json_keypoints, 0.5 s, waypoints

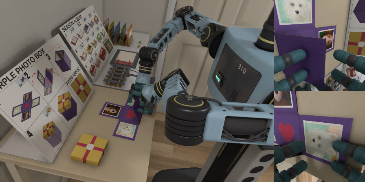R 350 -225 10, 17 46 -87, -30 -82 -49, 38, tips 19 -28 112, 19 26 111, -19 26 111, -19 -27 112. L 395 -141 64, 64 -24 -73, 68 -26 69, 38, tips 19 27 112, 19 -27 111, -19 -27 111, -19 27 112. Base. Camera 526 477 623, -17 -77 -61, -98 14 10
{"right": {"points": [329.5, -280.3, 114.2, 358.6, -201.2, 24.1, 341.3, -248.5, -4.5], "thumb": [18.6, -27.7, 111.9], "index": [18.6, 26.4, 111.2], "middle": [-18.6, 26.3, 111.2], "ring": [-18.6, -27.3, 111.6]}, "left": {"points": [317.7, -112.5, 151.1, 414.7, -148.8, 83.9, 375.2, -133.9, 43.9], "thumb": [18.6, 27.4, 111.7], "index": [18.6, -27.0, 111.3], "middle": [-18.6, -26.9, 111.2], "ring": [-18.6, 27.1, 111.8]}, "base": [0.0, 0.0, 0.000]}

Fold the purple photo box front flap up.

{"right": {"points": [336.4, -284.6, 121.2, 364.6, -207.7, 28.3, 345.4, -259.3, 0.3], "thumb": [18.6, -27.9, 112.0], "index": [18.6, 32.6, 114.3], "middle": [-18.6, 31.8, 114.2], "ring": [-18.6, -27.6, 112.3]}, "left": {"points": [341.1, -121.1, 117.4, 438.9, -157.8, 51.6, 399.8, -143.1, 11.0], "thumb": [18.6, 27.6, 111.7], "index": [18.6, -27.3, 111.4], "middle": [-18.6, -27.3, 111.4], "ring": [-18.6, 27.4, 111.4]}, "base": [0.0, 0.2, 0.000]}
